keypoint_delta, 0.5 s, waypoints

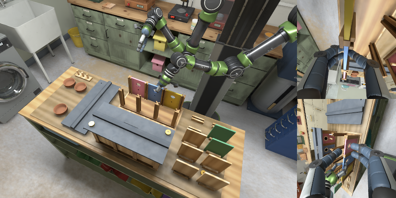R -32 608 873, -37 78 -50, 14 58 80, 21, tips 0 -20 145, 12 19 147, -12 19 147. L 91 764 693, -27 93 24, -44 10 -89, 3, tips 0 10 145, 12 -10 146, -12 -10 146. Base. Camera 936, 3 78 62, 100 -4 0

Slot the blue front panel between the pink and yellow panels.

R500500500501502503499497496t500500500i500500500m500500500 L500501500495502486508499513t500509500i500491500m500491500 B500500500
